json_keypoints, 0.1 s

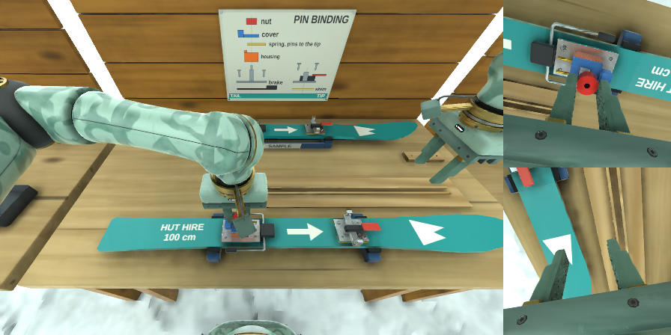R 425 -388 195, 0 0 -100, 100 -1 0, 46. L 344 29 130, 0 0 -100, -1 100 0, 24. Base. Head 0 49. Camera 154 0 507, 66 0 -75, 0 -100 0
{"right": {"points": [425.1, -388.0, 315.5, 391.5, -387.4, 195.6, 457.6, -387.7, 195.3]}, "left": {"points": [344.3, 29.8, 249.8, 344.1, 51.3, 129.7, 344.7, 7.6, 129.8]}, "base": [0.0, 0.0, 0.000], "head": [0.001, 0.850]}

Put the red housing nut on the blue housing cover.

{"right": {"points": [425.0, -387.9, 315.5, 391.5, -387.3, 195.6, 457.5, -387.6, 195.3]}, "left": {"points": [346.0, 27.6, 246.3, 344.8, 43.6, 126.3, 345.0, 11.0, 126.4]}, "base": [0.0, -0.1, 0.000]}
